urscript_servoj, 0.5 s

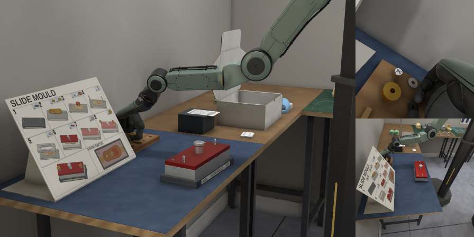R joints -49 28 57 -15 -50 25, 545 500 16, 0 0 -100, 87 49 0, 7, tips 22 36 128, 24 72 130, 8 53 88, -14 49 78. Torso joints 760. Base. Camera -1151 1148 545, 87 -43 -24, -45 -89 0
servoj([-0.8525, 0.4877, 0.9951, -0.2578, -0.8812, 0.4408])
rq_move(239)
set_thumb([0.022, 0.036, 0.128])
set_index([0.024, 0.072, 0.130])
set_middle([0.008, 0.053, 0.088])
set_ring([-0.014, 0.049, 0.078])
set_torso([0.760])
set_base([0.000, 0.000, 0.0000])

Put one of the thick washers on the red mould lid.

servoj([-0.8757, 0.4340, 1.1441, -0.2427, -0.9735, 0.4146])
rq_move(255)
set_thumb([0.022, 0.040, 0.128])
set_index([0.025, 0.069, 0.129])
set_middle([0.008, 0.053, 0.080])
set_ring([-0.014, 0.049, 0.072])
